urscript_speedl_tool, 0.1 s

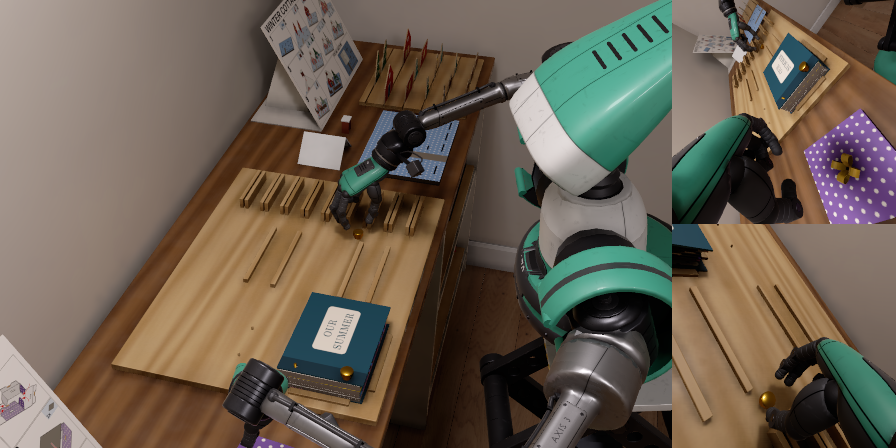R 48 1062 1441, -1 100 1, -97 -1 -24, 34, tips 15 22 125, 23 72 126, 7 71 126, -10 41 66, -22 39 59. L -112 983 834, -29 95 7, -27 -1 -96, 18, tips 17 -23 107, 17 -70 108, 6 -44 74, -10 -40 66, -21 -39 59. Base. Camera 1923, 0 60 80, 100 0 0

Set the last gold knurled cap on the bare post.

speedl(in_tool([0.005, -0.008, 0.057, 0.00, 0.00, 0.00]), a=5) # right
rq_move(165) # right
set_thumb([0.000, 0.000, 0.000]) # right
set_index([0.000, 0.000, 0.000]) # right
set_middle([0.000, 0.000, 0.000]) # right
set_ring([0.000, 0.000, 0.000]) # right
set_little([0.000, 0.000, 0.000]) # right
speedl(in_tool([0.000, 0.000, 0.000, 0.00, 0.00, 0.00]), a=5) # left
rq_move(206) # left
set_thumb([0.000, 0.000, 0.000]) # left
set_index([0.000, 0.000, 0.000]) # left
set_middle([0.000, 0.000, 0.000]) # left
set_ring([0.000, 0.000, 0.000]) # left
set_little([0.000, 0.000, 0.000]) # left
set_base([0.000, 0.000, 0.00])
